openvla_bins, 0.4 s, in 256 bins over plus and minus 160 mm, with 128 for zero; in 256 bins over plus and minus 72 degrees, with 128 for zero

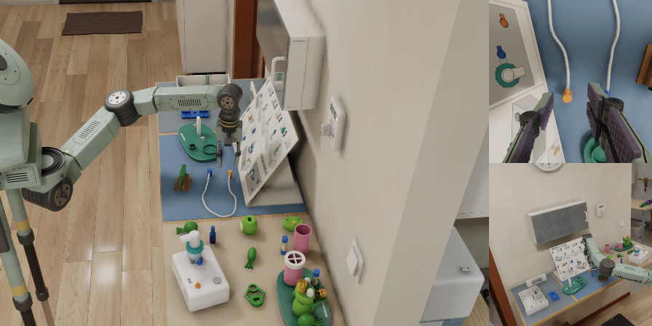R -54 -9 2021, -4 80 60, -100 -5 0, 42. Base. Camera 1333, 4 -79 -62

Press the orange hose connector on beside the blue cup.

132 126 144 129 130 130 90 128 128 128
